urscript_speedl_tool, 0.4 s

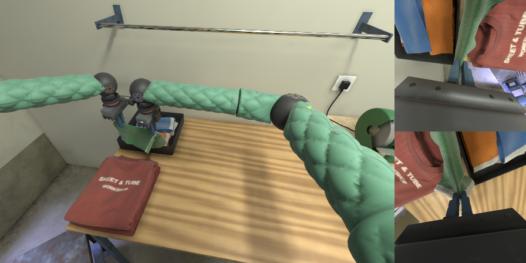R -192 530 597, 2 100 8, 31 -8 95, 7. L -348 529 647, 0 100 9, -30 9 -95, 8. Base. Head 0 41. Camera 1532, 0 66 75, 100 0 0

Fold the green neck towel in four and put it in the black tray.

speedl(in_tool([0.031, 0.009, 0.014, 0.01, 0.00, -0.09]), a=5) # right
rq_move(240) # right
speedl(in_tool([-0.030, 0.003, 0.013, -0.01, 0.01, -0.07]), a=5) # left
rq_move(243) # left
set_base([0.000, 0.000, 0.000])
set_head([0.00, 0.00])
